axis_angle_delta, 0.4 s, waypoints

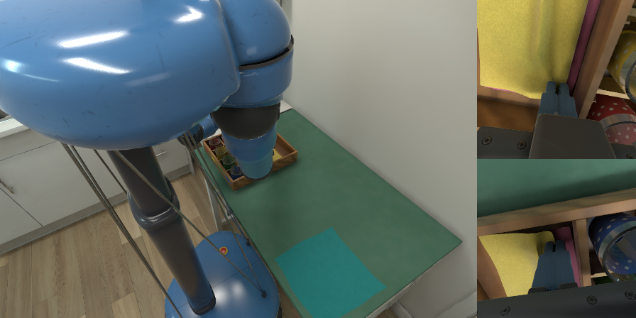R 363 172 35, 2 0 -100, -100 0 -2, 2. L 364 367 35, 3 -1 -100, -100 0 -3, 5. Base. Camera -97 -540 920, 30 63 -71, 87 -49 -7

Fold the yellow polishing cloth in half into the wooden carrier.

right position: 0.3 -0.1 -0.1; rotation: 0.25 -0.97 -0.06 0.7; gripper: 1.4
left position: 0.2 0.0 0.0; rotation: 0.36 -0.93 0.01 0.8; gripper: 1.3
base: 0.0 0.0 0.0
